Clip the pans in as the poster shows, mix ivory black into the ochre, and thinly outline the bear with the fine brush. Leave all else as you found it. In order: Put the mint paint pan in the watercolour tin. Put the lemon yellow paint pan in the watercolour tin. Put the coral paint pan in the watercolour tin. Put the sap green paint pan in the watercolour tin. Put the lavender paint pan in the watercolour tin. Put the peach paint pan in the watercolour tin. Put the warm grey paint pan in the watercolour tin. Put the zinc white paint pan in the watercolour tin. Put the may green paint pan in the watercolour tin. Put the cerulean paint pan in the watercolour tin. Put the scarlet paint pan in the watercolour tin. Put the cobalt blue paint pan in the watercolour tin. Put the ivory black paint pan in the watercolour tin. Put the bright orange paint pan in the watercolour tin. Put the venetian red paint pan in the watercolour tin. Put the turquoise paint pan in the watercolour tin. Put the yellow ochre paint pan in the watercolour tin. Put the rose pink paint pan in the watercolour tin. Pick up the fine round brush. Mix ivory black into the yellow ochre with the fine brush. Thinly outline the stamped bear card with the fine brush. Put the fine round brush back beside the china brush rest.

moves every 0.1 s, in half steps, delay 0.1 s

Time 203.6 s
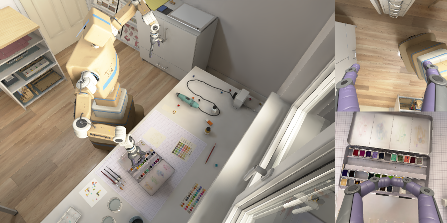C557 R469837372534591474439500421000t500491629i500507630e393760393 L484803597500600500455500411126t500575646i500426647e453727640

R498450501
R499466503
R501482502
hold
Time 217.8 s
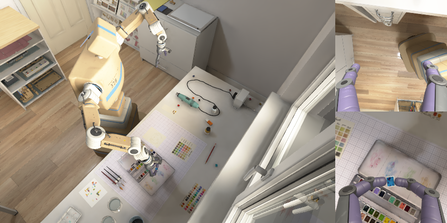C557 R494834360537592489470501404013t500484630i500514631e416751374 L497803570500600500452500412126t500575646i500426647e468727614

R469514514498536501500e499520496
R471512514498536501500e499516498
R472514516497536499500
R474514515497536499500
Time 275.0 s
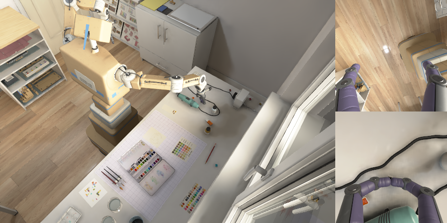C557 R581849503521597509538500408000t500492629i500505630e521761473 L386803636500600500554500416126t500575646i500426647e333726631

R507486491
R501484497t500499500i500501500
R497486499t500497500i500505500
R496486500t500493500i500509500
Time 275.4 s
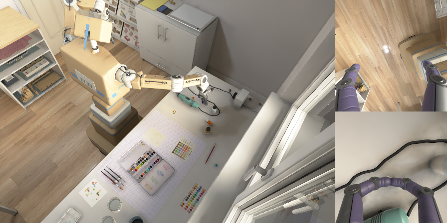C557 R583848501521597509538500408000t500491630i500506630e521760473 L386803636500600500554500416126t500575646i500426647e333726631

R497488499t500495500i500507500
R497488499t500493500i500509500
R497490499
R496492500
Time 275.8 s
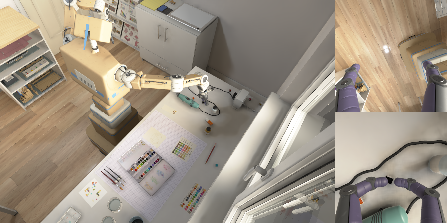C557 R583846501521597509538500408013t500485630i500514630e521759473 L386803636500600500554500416126t500575646i500426647e333726631

hold
hold
hold
R494480507501506502500
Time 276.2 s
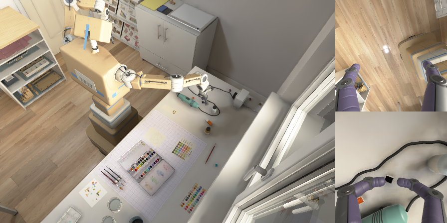C557 R583845501521597509538500408020t500481630i500518630e521759473 L386803636500600500554500416126t500575646i500426647e333726631

R487468516501512502500
R472466537500522504500
R457476558500530506500t500499500
R450486574500534506500
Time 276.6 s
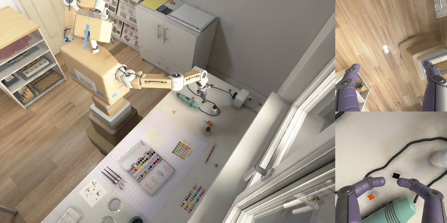C557 R579841507520598507528501404020t500481630i500518630e521757474 L386803636500600500554500416126t500575646i500426647e333726631

R445494578500536506500i500501500
R444496576500536504500
R443496579500538504500
R445496578501538504500
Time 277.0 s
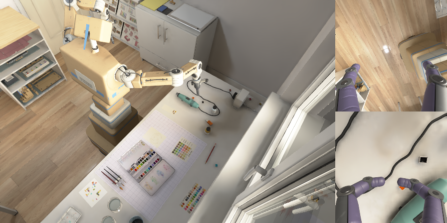C557 R569840522518598502502502400022t500480630i500519630e521756482 L386803636500600500554500416126t500575646i500426647e333726631

R444496581502538506500t500499500i500501500e493494574
R445498578500536504500e490488582
R444496581500536504500e482486589
R444496581499538503500e476492591
